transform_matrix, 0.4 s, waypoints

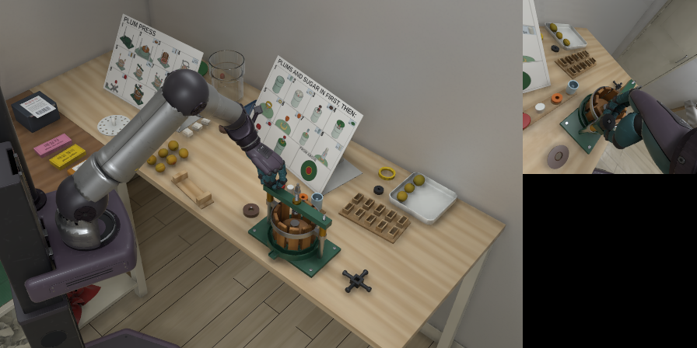R 577 70 188, 0 0 -100, 61 -80 0, 21, tips 8 29 124, 25 65 125, 5 65 125, -10 43 56, -22 42 50. Base. Camera 7 -1048 1391, 32 66 -68, 90 -43 1
matrix: 0.796 0.606 -0.001 0.577 0.606 -0.796 0.002 0.070 0.000 -0.002 -1.000 0.188; gripper: 0.021; thumb: 0.008 0.029 0.124; index: 0.025 0.065 0.125; middle: 0.005 0.065 0.125; ring: -0.010 0.043 0.056; little: -0.022 0.042 0.050
base: 0.000 0.000 0.000

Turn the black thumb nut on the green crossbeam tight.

matrix: 0.923 0.384 -0.001 0.577 0.384 -0.923 0.000 0.072 -0.001 0.000 -1.000 0.187; gripper: 0.007; thumb: 0.027 0.060 0.110; index: 0.022 0.050 0.120; middle: 0.005 0.050 0.118; little: -0.021 0.041 0.051
